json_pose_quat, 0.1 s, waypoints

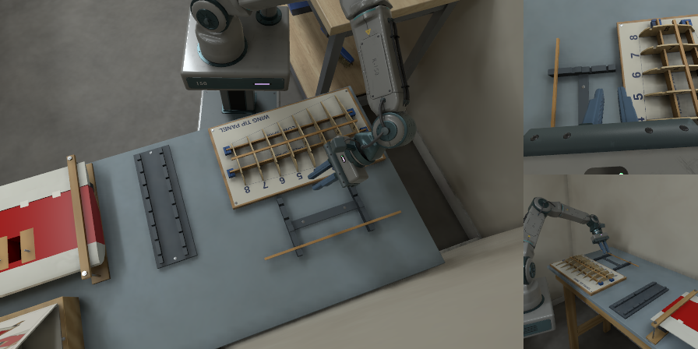R 554 273 105, 21 -60 -77, -94 -34 0, 20. Base. Camera 838 153 853, -37 -2 -93, -2 100 -1
{"arm": {"position": [0.554, 0.273, 0.105], "rotation": [0.197, 0.769, -0.541, 0.277], "gripper": 0.020}, "base": [0.000, 0.000, 0.000]}

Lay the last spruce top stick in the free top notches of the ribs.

{"arm": {"position": [0.633, 0.293, 0.105], "rotation": [0.200, 0.767, -0.539, 0.284]}, "base": [0.000, 0.000, -0.001]}
